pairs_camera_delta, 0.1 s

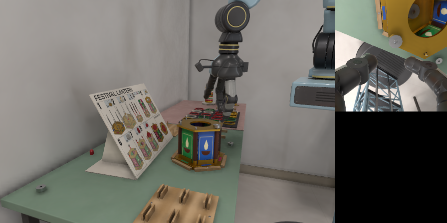R 186 -10 722, -1 95 31, -6 -31 95, 39, tips 0 -32 176, 30 125 157, 0 30 178, -30 121 160. Camera 357, 0 -98 -21

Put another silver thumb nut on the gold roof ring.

position x=+6 y=-1 z=+13 rotation rx=-0.2 ry=-10.8 rz=-1.9 grip=+2 thumb thumb_x=+0 thumb_y=+0 thumb_z=+0 index index_x=+0 index_y=-1 index_z=+0 middle middle_x=+0 middle_y=+0 middle_z=+0 ring ring_x=+0 ring_y=+4 ring_z=-4
